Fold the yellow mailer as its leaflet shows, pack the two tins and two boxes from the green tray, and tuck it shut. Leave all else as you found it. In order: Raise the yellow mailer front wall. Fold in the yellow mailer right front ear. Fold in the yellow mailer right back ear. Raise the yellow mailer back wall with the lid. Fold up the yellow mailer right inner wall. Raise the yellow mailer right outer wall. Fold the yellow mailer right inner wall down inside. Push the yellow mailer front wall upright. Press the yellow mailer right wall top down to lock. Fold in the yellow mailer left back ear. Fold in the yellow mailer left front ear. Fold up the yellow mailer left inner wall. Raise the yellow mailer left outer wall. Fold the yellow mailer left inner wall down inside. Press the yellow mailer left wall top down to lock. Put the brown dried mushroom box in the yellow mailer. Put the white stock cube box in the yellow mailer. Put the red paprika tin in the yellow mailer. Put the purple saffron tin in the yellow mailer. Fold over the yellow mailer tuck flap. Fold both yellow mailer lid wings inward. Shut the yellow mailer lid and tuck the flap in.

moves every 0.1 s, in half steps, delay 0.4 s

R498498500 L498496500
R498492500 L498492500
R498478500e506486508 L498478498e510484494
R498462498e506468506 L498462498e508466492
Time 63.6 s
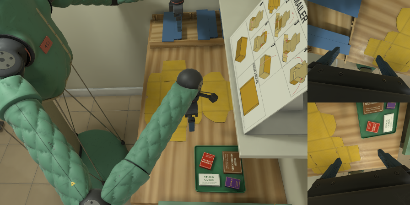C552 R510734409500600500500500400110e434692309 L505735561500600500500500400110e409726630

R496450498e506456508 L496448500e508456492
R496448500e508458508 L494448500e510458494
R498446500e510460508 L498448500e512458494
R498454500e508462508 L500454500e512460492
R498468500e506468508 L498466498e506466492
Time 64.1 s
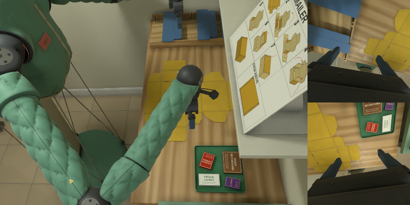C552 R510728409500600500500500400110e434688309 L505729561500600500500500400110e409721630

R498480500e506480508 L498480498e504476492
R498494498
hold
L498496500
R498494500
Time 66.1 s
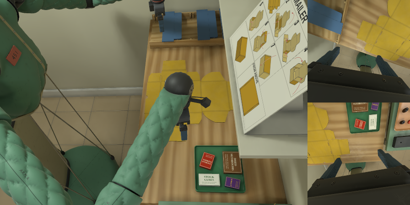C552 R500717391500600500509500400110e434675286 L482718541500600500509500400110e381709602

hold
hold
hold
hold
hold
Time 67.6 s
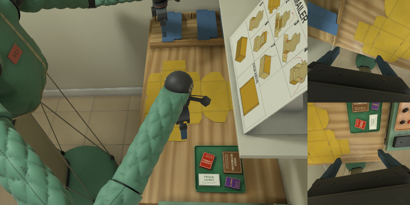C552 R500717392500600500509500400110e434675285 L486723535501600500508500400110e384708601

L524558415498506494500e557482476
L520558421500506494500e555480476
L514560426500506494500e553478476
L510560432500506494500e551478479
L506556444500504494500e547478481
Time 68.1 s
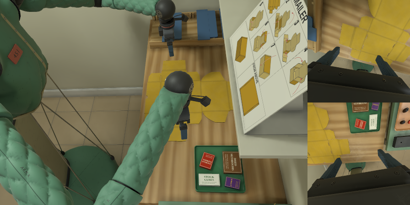C552 R500717392500600500509500400110e434675285 L494737514505600498503498400110e395704597

L503552452500504494500e543478481
L501550462500504496500e539478481
L499542472500504496500e534480483
L497532480e528484485
L496524486500502498500e522490487
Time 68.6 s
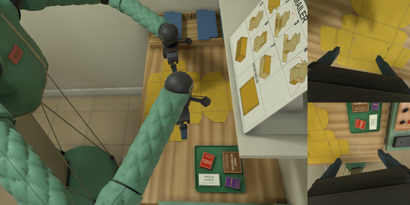C552 R500717391500600500509500400110e434675285 L497754496509600499498499400110e408697592

L498514494e518496487
L498506498500502500500e512500490
hold
L498498500
hold
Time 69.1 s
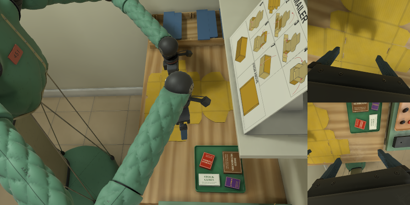C552 R500717391500600500509500400110e434675285 L498765489512599499495500400110e415692590

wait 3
L496494502
L494494502
L496496500
hold
hold
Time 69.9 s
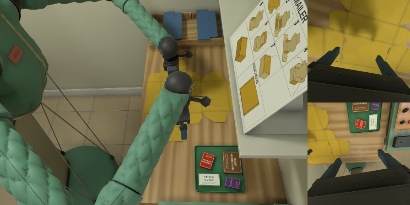C552 R500717391500600500509500400110e434675285 L498765489512599499494500400110e416691590

hold
R496498504
R494500508502502502500
R490502516506504504500e508504510
R487504524510504506500e508502510
R481506533512506508500e508506510
R475508541516508510500e510508514
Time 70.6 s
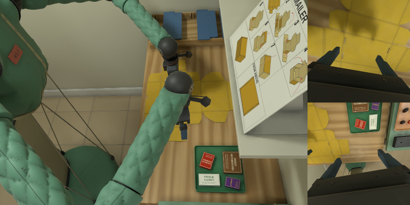C552 R500717392500600500509500400110e434675285 L497765489512599499495500400110e416691590

R471508549518512511500e510508514
R468508555520514515500e510506514
R464508561525516519500e510508514
R460504567527518521500e510508514
R456500573527522525500e512508516
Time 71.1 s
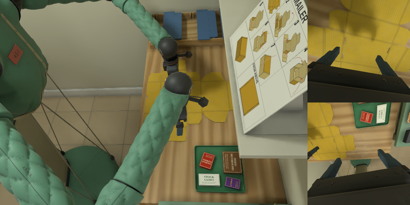C552 R496719399494599510504511401110e434675286 L497765489512599499495500400110e416691590

R452496577527526531500e513510518
R450492581529530535500e513512520
R452486583529532541500e513512518
R456480581527534545500e513510518
R458474583527540551500e513510520
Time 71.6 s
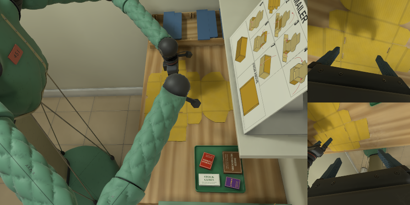C552 R487721416479592534483531406110e436676287 L497765489512599499495500400110e416691590

R464470581526542555500e511512518
R472466579524544561500e513514522
R484464574520546565500e513514522
R494466570516548570500e513514522
R506472564514550574500e511514520
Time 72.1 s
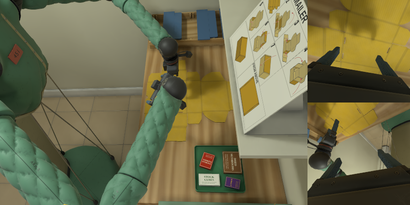C552 R475718439463567564442537428110e438677290 L497765489512599499495500400110e416691590

R518478558512550580500e511514520
R527488549508550582500e511516522
R535502543504552584500e511516522
R541520535503552588500e511516522
R547536525499554590500e511516522
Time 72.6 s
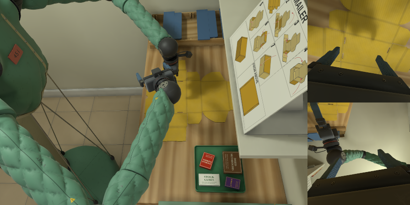C552 R472710459467530590406495467110e441679294 L497765489512599499495500400110e416691590

R546554517497554590500e509516520
R542570507495554590500
R534588497491554590500
R524600487487554588500
R513608480484554584500
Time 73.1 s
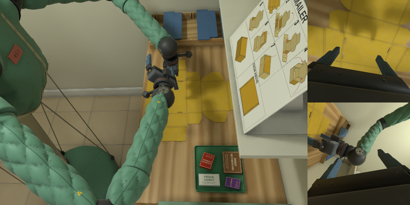C552 R483713469499512599434425508110e443680298 L497765489512599499495500400110e416691590

R499614478482554583500
R483608480478550577500
R472598485476548573500
R462582491474544565500e542486553
R454566499470540555500e552478565
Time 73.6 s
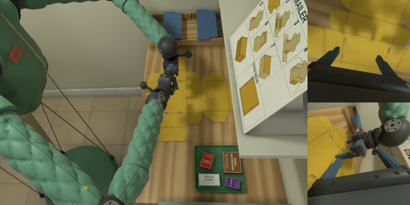C552 R492738468530535589523407529110e445683302 L497765489512599499495500400110e416691590

R452544507467536547500e556472572
R452526513469530539500e554472576
R454512513471524531500e552468579
R456504511471520523500e548466577
R460498509470518517500e542470575
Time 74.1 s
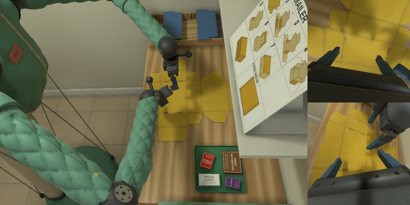C552 R484764465529572563584449520110e452683312 L497765489512599499495500400110e416691590

R462494507472516515500e538468569
R466490503476514513500e532470561
R468488499478512509500e526474555
R472488497478510507500e524476553
R476490495480508507500e519478547
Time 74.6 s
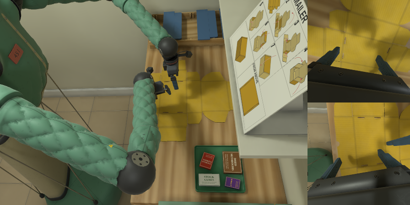C552 R472769468518593533597479507110e464675330 L497765489512599499495500400110e416691590

R480488495482508505500e515482542
R482488495484508502500e513484536
R484490494488506502500e509492530
R488492494490504502500e507494522
R490494494492502500500e507492518
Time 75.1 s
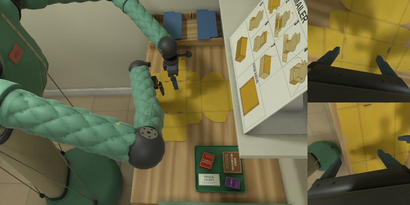C552 R465767468512599512599488499110e471668344 L497765489512599499495500400110e416691590

hold
hold
R498496498
hold
hold
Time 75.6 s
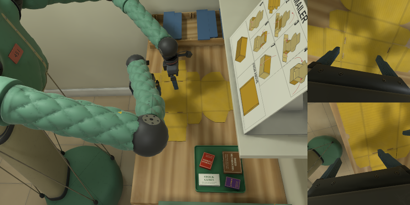C552 R461765467511599500599489495110e474664351 L497765489512599499495500400110e416691590

hold
hold
R498496498
R496494496
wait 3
R498506498500500500493 L498512498
R498518498500500502478 L498528498
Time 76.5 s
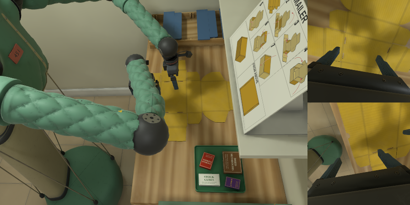C552 R461764466511599499599489495110e474664351 L497765489512599499495500400110e416691590

R498528496 L498544496
R498536496500500502485 L498556494
R496540496500502504500 L496564494502500498500e503528478
R496538496500500504490 L498558496e503524478
R496532496 L498542498e503520482
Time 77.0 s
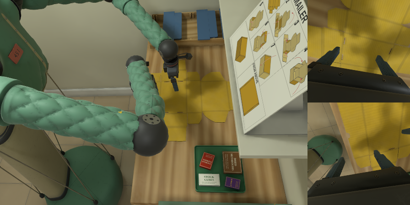C552 R461767466510600499599490495088e473665351 L497769489512599499494500400110e416693589

R498526496502500500497 L496524498
R498516498 L498514498
R498508498500500500500 L500512498
R498504498 L498520498
L498526498
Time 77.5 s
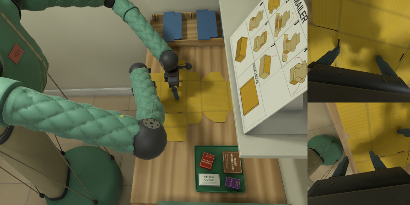C552 R460778466507600499600493495060e472671352 L497785488512599500494501400110e415699585

hold
hold
L498526498
hold
hold
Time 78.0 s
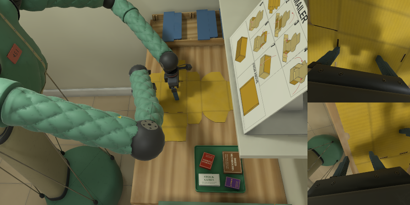C552 R460780466507600500600493495060e471674352 L497785488513599499494500400110e415700585

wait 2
R500516498
R500534498
R498530498e496516508
R500514498e498506506
R504504498e500502504
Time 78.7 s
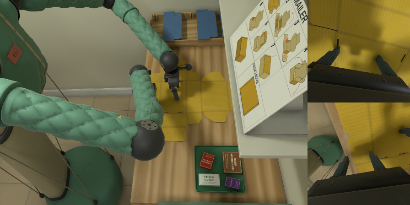C552 R460780466507600500600493495060e471674352 L497785488512599499494500400110e415700585

R510504498
R514504498
R518502495
R516496496
R508490498500502494500
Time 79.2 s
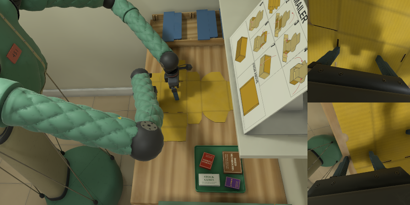C552 R460786466506600500600494495061e471677353 L497785488512599499494500400110e415700585

R498490498
R490494500
R490502500
R496508498500500502500
R506506496
